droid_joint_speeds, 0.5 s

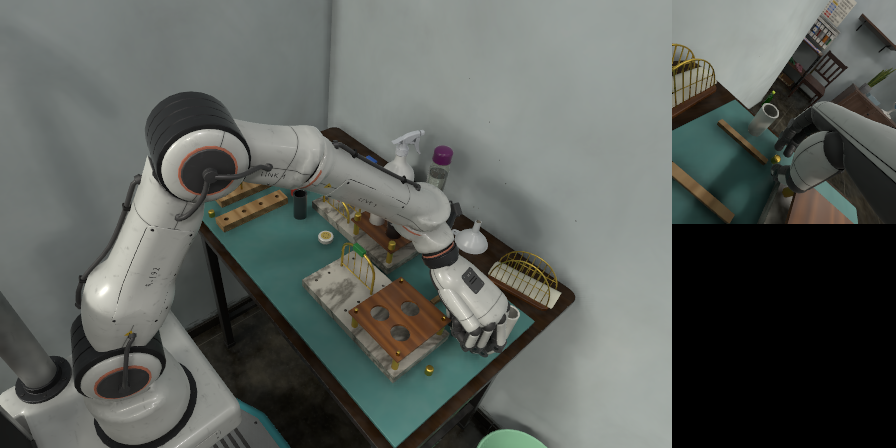R joints 16 22 106 -69 57 88, 597 -291 46, 0 -8 -100, 13 -99 8, 23, tips 21 44 176, 33 89 178, 9 88 178, -14 57 94, -30 55 85. Torso joints 362. Base. Camera 44 -465 808, 51 52 -69, 75 -66 5

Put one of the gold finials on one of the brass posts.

[0.00, 0.01, 0.01, -0.01, -0.02, 0.03, 0.90, 0.000, 0.011, 0.001, 0.000, -0.013, 0.000, 0.000, -0.009, 0.001, 0.000, 0.001, 0.001, 0.001, 0.000, 0.001, 0.000, 0.000, 0.000, 0.000]
